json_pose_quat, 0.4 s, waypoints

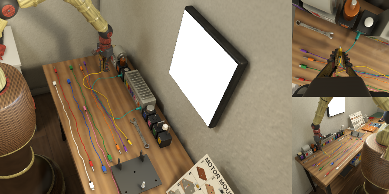R 652 190 90, 0 1 -100, 40 -92 -1, 10. Base. Camera 199 -1050 1290, 37 57 -73, 90 -42 12
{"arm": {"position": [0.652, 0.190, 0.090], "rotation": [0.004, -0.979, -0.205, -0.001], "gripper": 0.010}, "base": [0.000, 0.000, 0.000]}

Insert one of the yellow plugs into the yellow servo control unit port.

{"arm": {"position": [0.681, 0.074, 0.084], "rotation": [-0.001, -1.000, -0.004, -0.002], "gripper": 0.000}}
